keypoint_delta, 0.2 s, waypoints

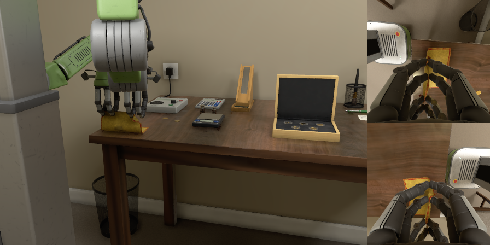R -165 288 1125, 0 100 0, -23 0 -97, 0, tips 18 -4 147, 18 7 147, -18 6 147, -18 -8 147. L -270 287 1159, 0 100 0, 24 0 97, 0, tips 18 3 146, 18 -9 148, -18 -7 147, -18 7 148. Camera 1113, 0 28 96, 100 2 0

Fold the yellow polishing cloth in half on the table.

R502500506497501493497500493t500513493i500482491m500481491r500519491 L501500504498501496498500496t500489495i500522489m500519491r500479489
